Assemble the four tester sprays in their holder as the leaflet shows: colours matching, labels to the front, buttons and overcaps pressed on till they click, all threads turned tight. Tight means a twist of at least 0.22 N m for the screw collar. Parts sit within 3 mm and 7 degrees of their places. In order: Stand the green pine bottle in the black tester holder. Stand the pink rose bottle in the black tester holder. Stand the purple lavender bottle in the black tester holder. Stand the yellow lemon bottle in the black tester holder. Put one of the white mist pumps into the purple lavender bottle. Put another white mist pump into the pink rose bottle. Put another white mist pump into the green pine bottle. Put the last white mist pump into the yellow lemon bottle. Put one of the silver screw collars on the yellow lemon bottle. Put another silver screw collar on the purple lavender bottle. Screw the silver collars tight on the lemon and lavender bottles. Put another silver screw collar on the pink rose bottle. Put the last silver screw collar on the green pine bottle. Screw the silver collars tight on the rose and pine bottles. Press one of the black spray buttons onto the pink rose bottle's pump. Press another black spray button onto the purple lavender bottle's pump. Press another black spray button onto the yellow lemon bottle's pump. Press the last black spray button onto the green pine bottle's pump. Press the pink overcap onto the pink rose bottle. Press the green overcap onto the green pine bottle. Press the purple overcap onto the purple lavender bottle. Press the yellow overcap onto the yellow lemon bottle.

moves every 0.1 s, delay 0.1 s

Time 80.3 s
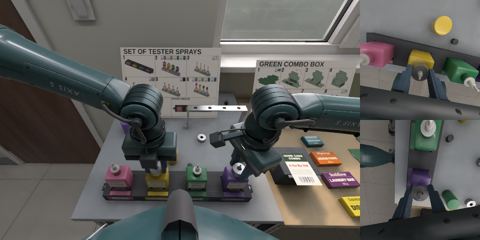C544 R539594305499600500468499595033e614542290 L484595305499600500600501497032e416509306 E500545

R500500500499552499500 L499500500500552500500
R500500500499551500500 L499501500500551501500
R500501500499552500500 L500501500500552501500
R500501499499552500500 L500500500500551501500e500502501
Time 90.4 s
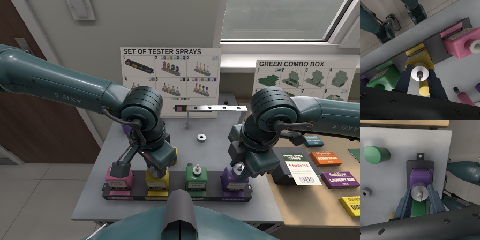C544 R539595304500600500523500403032e613545290 L484596305500600500433500574033e412519308 E500545

L500500500500530501500
hold
hold
R500500500
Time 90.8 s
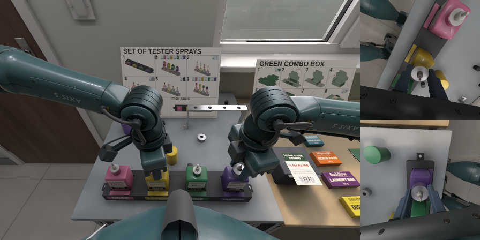C544 R539595304500600500523500403032e613545290 L484596304500600500474500597033e412520308 E500545

R500500500500500501511 L499500500501500500510
hold
L500500500500496500500
L500500500500479500500
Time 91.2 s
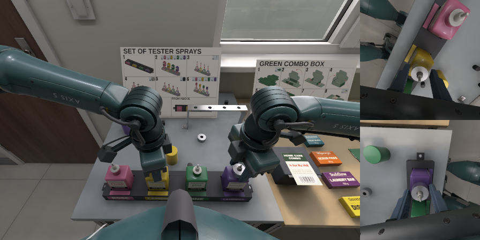C544 R539595304499600500523501403043e614545290 L484596305500600501474499597043e412519308 E500545

L500500500500461500500
L500500500500452500500e502496500
L500500500500450500500
L501500500500451499500
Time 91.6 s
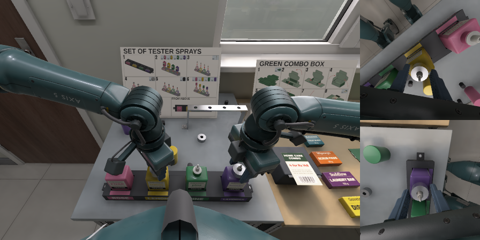C544 R539595304499600500523501403043e614545290 L484596305499600501438499578043e413519308 E500545

R500500500500496500500 L501500500500450499500e501497500
R500500500500478500500 L500500500500450500500
R500500500500460500500e500495501 L500500500500451500500
R500500500500451500500 L500500500500450500500
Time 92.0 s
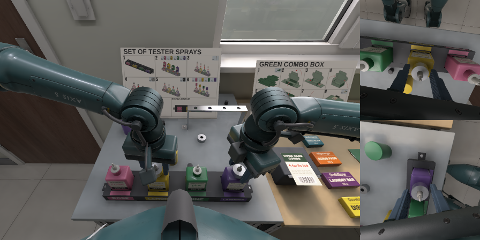C544 R539596304499600500537501407043e614546290 L484597305499600500400499504043e413518308 E500545

R500500501501449500500 L499500500500451500500e501495499
R500500500501449500500 L500500500500451499500
R500500500500450500500 L500500500501451499500
R500500500500448500500 L500500500500450500500e502494499
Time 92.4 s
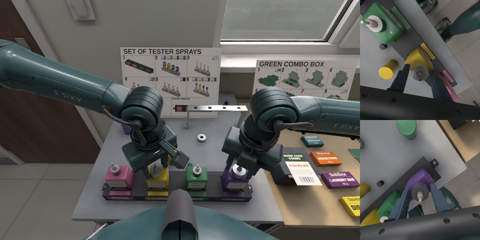C544 R539596305499600500586501450043e613544290 L484597305499600500419499442043e414516308 E500545

R500500500500449501500 L500500500500451500500
R500500500500449501500e500495500 L500500500500450500500
R500500500501449500500 L500500500500451499500
R500500500501449500500 L500500500500450500500
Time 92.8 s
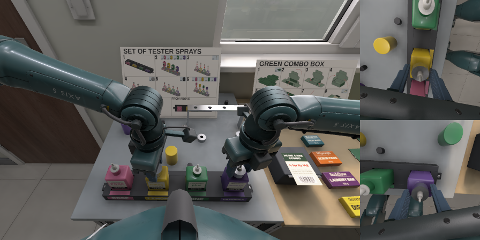C544 R539595304499600500594501535043e613543290 L484596304499600500491500400043e414514307 E500545

R500500500500449500500 L500500500500454500500
R500500500500449500500 L501500500501472500500
R500500500500449501500 L500500500
R500500500500449501500e501497499 L500500500500499500500
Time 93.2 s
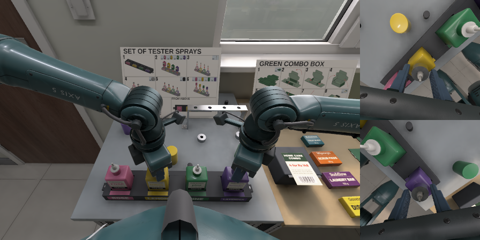C544 R539595304500600500542500591043e613542290 L484596304499600500551501414043e415514307 E500545

R500500500500450500500
R500500500501448500500
R500500500501449500500
R500500500500449500500
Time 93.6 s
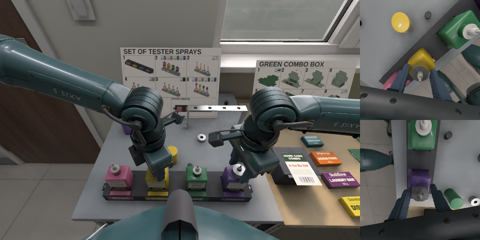C544 R539596304499600500465500594043e614542290 L484597305499600500552501415043e415514307 E500545

R500500500500452500500e499495501
R500500500500470501500
R500500500500490500500
hold
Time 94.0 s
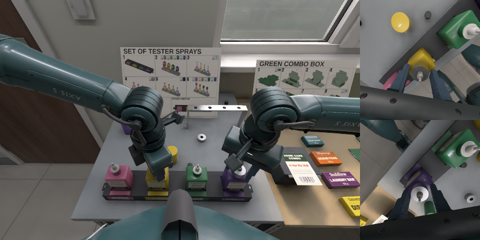C544 R539595304499600500416499554043e614540290 L484596304499600500552501415043e415514307 E500545

hold
R500499501500501500460 L500500500500500500460
R501499501500505500460 L500500500500500500460
R501500500500522500460 L500500500500500500463
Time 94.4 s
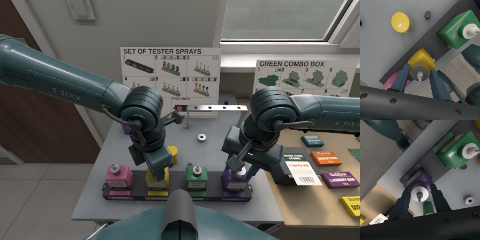C544 R539595304500600500415499553043e613540290 L484596304499600500552501415042e415514307 E500545

R500500500500539500467
R500500500500546500500
R500501500499548500500
R500501500500547500500
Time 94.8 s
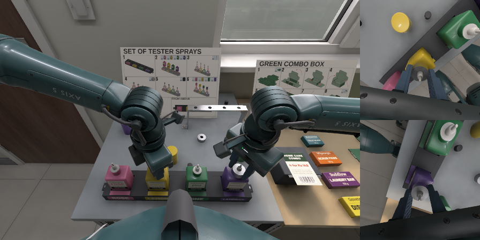C544 R539595305500600500451499587033e614541290 L484596304499600500552501415032e415514307 E500545

R500500500500548500500e499500500
R500501500500548500500
R500501500500547500500 L500500500500504500500
R500501500500548500500 L500500500500523500500
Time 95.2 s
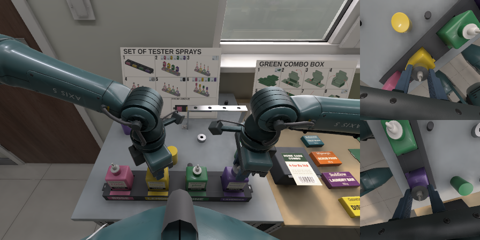C544 R540596305499600500513500599033e614542290 L484597304499600500552501415032e415514307 E500545

R499501500499548500500e500499500 L500500501500541500500e499502500
R499501500499547500500 L500500501500548500500
R500501500500546500500 L500500500500551501500
R500501500500539500500 L500500500500552501500e500503501
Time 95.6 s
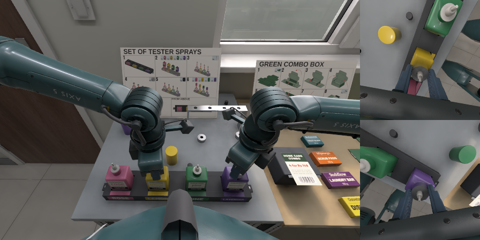C544 R539596305500600500581500558033e614543290 L484597305500600500503500400032e414515307 E500545

R500501500500529500500 L500500500500550500500
R500501500500521500500 L499500500500550500500
R500500500500514501500 L499501500500551500500e499502500
R500500501500512501500 L500501500500552501500
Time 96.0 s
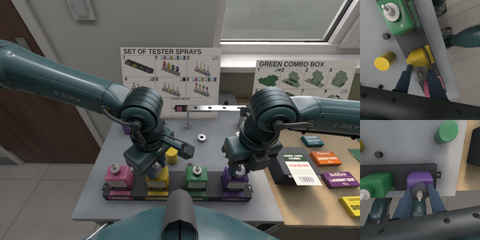C544 R539596305500600500599500517033e613543290 L484597305500600500439500421032e413517308 E500545

R500501501500511500500 L500500500500549501500
R499501500500511500500 L500500501500540501500
R500501500500511500500 L499500501500530500500
R500501500500512500500 L499500500500521501500
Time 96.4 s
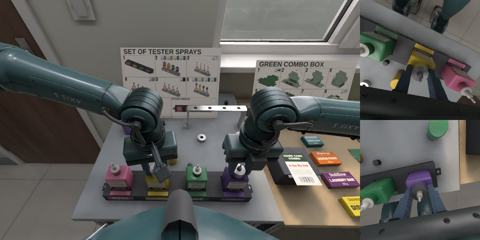C544 R540596305500600500600500497033e614544290 L484597305500600501400500490032e413518308 E500545

R500500500500512500500 L500500500500514501500e502497500
R500500501500509500500 L500500500500508501500
R500500500500506500500 L499500500500506501500
R500500500500504500500 L499500500500505500500
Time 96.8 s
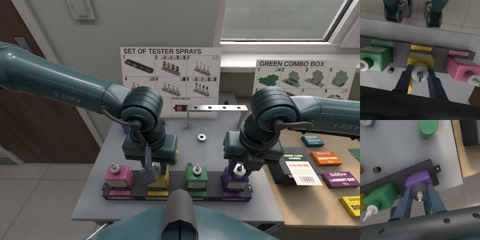C544 R539595305500600500598500481033e613544290 L484596305500600500401500513032e413518308 E500545

R500500500500504500500 L499500500500505500500
R500500500500500500500 L500500500500500500500
hold
hold
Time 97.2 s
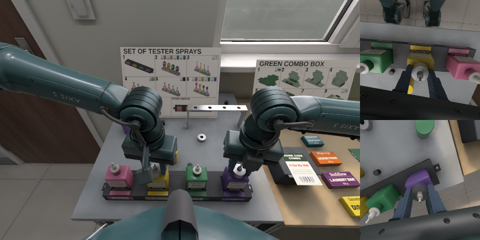C544 R540595305500600500597500477032e613544290 L484596305500600501401500517032e413518308 E500545

hold
hold
L500500500500500500517
hold
hold
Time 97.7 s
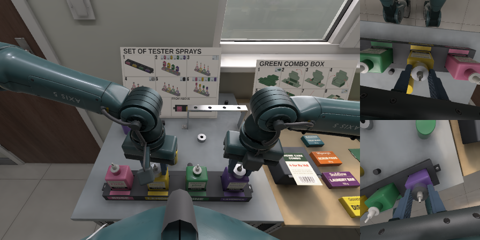C544 R540595305500600500598500478032e614544290 L484596304500600501401500516039e413518308 E500545

hold
L500499500
L500492500500499500500
L500481500500498500500
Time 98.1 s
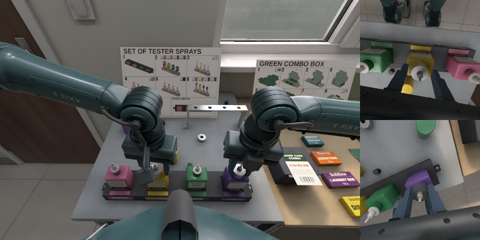C544 R540595305500600500598500478032e614544290 L484596304500600500401500516049e413518308 E500545

L501475502500488500500
L504474504500474500500
L509479511500465500500e508485498
L515487518499461500500e515487502
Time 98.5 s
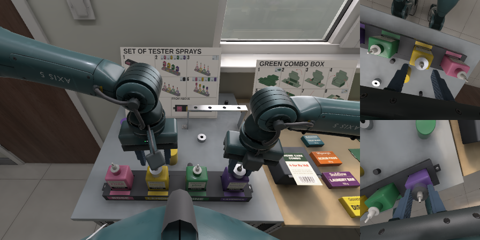C544 R540595305500600500598500478032e614544290 L486585306500600501401500489049e412513306 E500545

L518495523499459500500
L519504524500459500500
L519509525500459499500
L519509525500459499500
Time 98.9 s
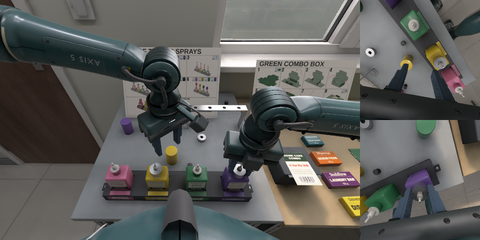C544 R540596305500600500598500478032e613544290 L494585316499600500426499433049e421509308 E500545

R500500500500503500500 L519509525500459500500e525500506
R500500500500508500500 L520510524500459500500
R500500500500511500500 L520510524501459500500
R500500500500512500500 L519510524501459500500
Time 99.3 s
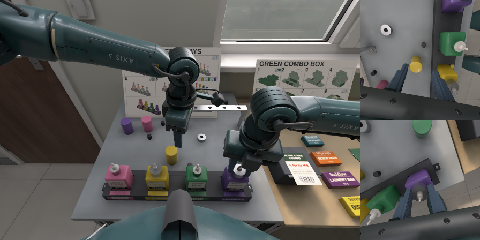C544 R539595305500600500596500471032e613544290 L502589327499600499481499402049e431511311 E500545

R500500500500512500500 L519510524500460500500
R500500500500499500500 L499500499500502500500
hold
hold
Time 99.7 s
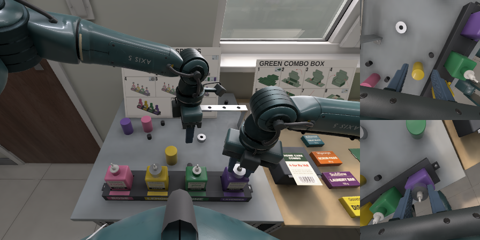C544 R539595304500600500594500466032e613545290 L505591331499600499504499400049e438513312 E500545

R500500500500500500500
hold
R500500500
hold
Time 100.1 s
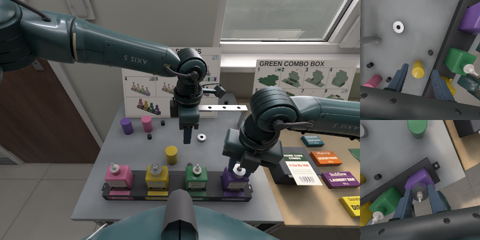C544 R539595304500600500594500466032e613545290 L505590331499600500503500400049e437512312 E500545

R500500500500500500514
hold
hold
hold
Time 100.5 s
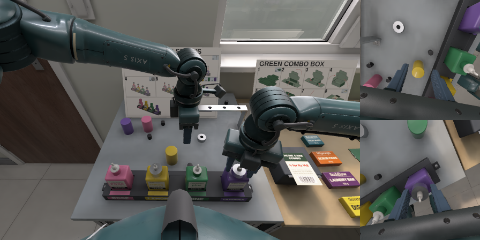C544 R539595304500600500594500466046e613545290 L505590331499600500502500400049e437512312 E500545

hold
R500492500 L503501504500493500500
R501482500 L508504510500483500500
R506476503 L513507516500473500500
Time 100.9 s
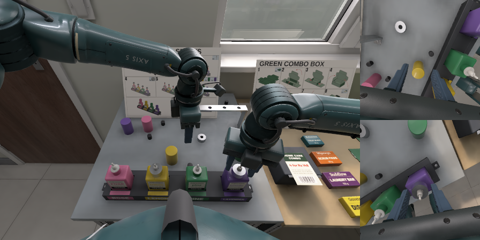C544 R539593304500600500594500466046e613544290 L506591332499600500510500401049e437513312 E500545

R513473507 L517508521500465500500
R522471512 L519509523500461500500
R529470515 L519509523500460500500e528507500
R530473515 L518510523501460500500
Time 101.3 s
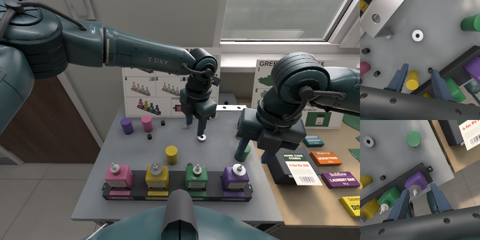C544 R547580308500600500594501466046e617538287 L514595341499600499560500420049e447516313 E500545

R526477513 L518510523501461500500
R519482510 L516512520500465499500
R514487507 L513514516501468500500
R508494504 L508513510501478500500
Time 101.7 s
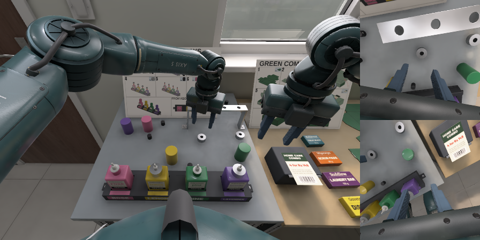C544 R556571313499600500594501466046e622535280 L521599350500600499592500460049e459522313 E500545

R503498501 L503512504501489500500
L500509501500496500500
hold
hold
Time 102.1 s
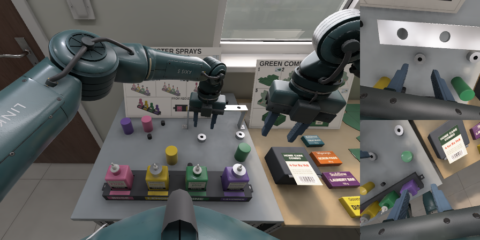C544 R559570314500600500594501466046e623534278 L523604352500600500598500481049e463526312 E500545

L500513501
L499527502
L500535501501500500500
L500535500e501526501
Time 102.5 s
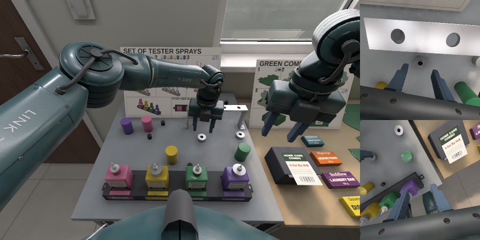C544 R559570314500600500594500466046e623534279 L522612353500600500598500481049e464530312 E500545

Re501497499 L500528500
L500518501
L500509500
hold
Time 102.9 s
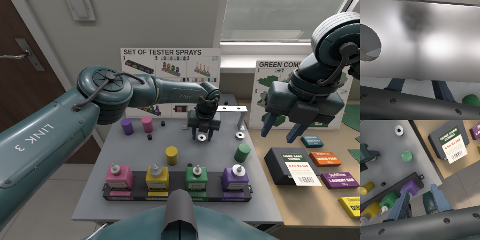C544 R559571314500600500594500466046e623534278 L523623353500600501598500481049e466539312 E500545

hold
hold
R500500500500500500503 L500499500500500500460
L500500500500500500460
L500500500500500500460
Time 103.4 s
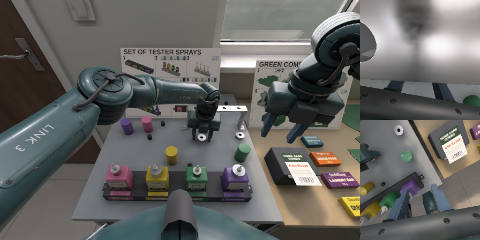C544 R559571314500600500594500466049e623534278 L523623353500600501598500481045e466540312 E500545

L500500500500500500464
hold
hold
R501500507500498500500 L499493499500498500500
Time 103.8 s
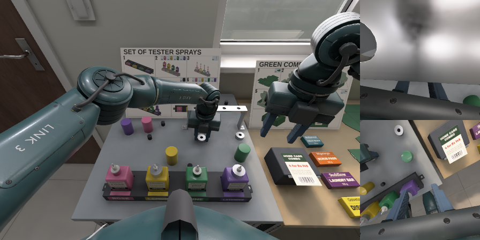C544 R559571314500600500594500466049e623534278 L523623353500600501598500481032e466540312 E500545

R501500518500495500500 L498481498500495500500
R502501529499491499500 L490472494500490500500
R503501539500487499500 L478470485499484500500
R503501545500485500500 L469472478499480500500
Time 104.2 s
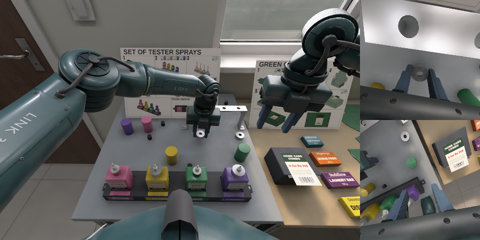C544 R559571323500600499597500476049e620535282 L519614351500600501600500492032e462533313 E500545

R504500546500484500500 L465476473499478500500
R504501546501485500500 L462479472499478500500
R504501545501485500500 L462480472499478500500
R503503542501486500500 L461480471499477500500
